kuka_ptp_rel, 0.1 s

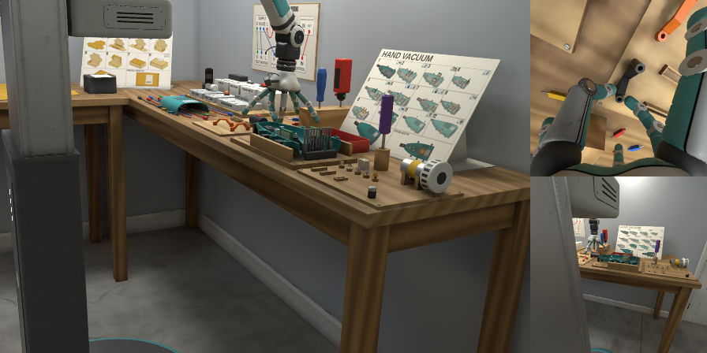R joints -22 67 73 5 44 -48, 632 245 891, -7 3 -100, 41 91 0, 87, tips 0 -19 146, 112 -37 129, 10 15 147, -69 95 130, -110 -36 130. Torso joints 856. Base. Camera -221 -1229 1179, 46 84 -27, 88 -47 4

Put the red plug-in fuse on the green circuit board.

GRIP(86.4)
SET_middle({middle_x 1.1, middle_y 0.4, middle_z -0.9})
